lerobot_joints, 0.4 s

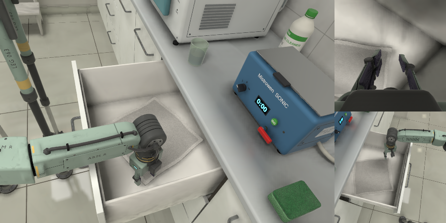R joints -12 90 -98 84 92 -80 69, 562 476 685, -2 3 -100, 46 -89 -3, 45. Torso joints 564. Camera 859 340 1380, -58 33 -75, 34 93 14
{"j1.pos": -12.3, "j2.pos": 90.4, "j3.pos": -98.1, "j4.pos": 84.0, "j5.pos": 92.1, "j6.pos": -80.3, "j7.pos": 68.7, "grip.pos": 38, "t1.pos": 564.2}

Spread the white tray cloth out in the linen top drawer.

{"j1.pos": -13.3, "j2.pos": 87.4, "j3.pos": -99.6, "j4.pos": 82.8, "j5.pos": 89.4, "j6.pos": -78.4, "j7.pos": 68.4, "grip.pos": 38, "t1.pos": 564.3}
